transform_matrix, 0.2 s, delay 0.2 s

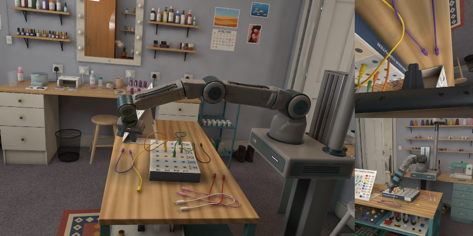R 731 -117 906, -18 -50 -85, 93 -36 1, 0. Base. Camera 774 1093 1393, -18 -94 -29, -98 16 9
matrix: 0.312 0.933 -0.180 0.731 0.791 -0.360 -0.495 -0.117 -0.527 0.012 -0.850 0.906; gripper: 0.000
base: 0.000 0.000 0.000

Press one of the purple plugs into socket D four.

matrix: -0.049 0.997 0.064 0.758 0.695 0.080 -0.714 -0.146 -0.717 0.010 -0.697 0.877; gripper: 0.038
